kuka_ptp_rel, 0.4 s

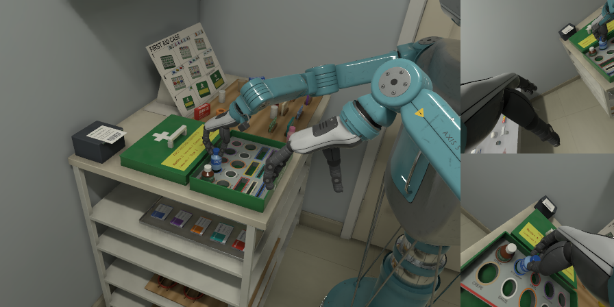R joints 77 5 -68 63 28 -85 69, 648 -51 95, -1 0 -100, 96 -29 -1, 12, tips 16 35 125, 22 62 126, 3 62 125. L joints 88 75 -51 127 77 -91 48, 441 321 293, 0 0 -100, -100 0 0, 96, tips 15 12 123, 21 -106 124, 4 -106 125. Torso joints 294. Base. Camera 526 837 680, 8 -83 -55, -99 -12 4

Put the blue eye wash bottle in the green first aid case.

R: PTP_REL {A1 -0.35, A2 0.31, A3 0.03, A4 0.34, A5 -0.30, A6 0.52, A7 0.32}
R: GRIP(0.0)
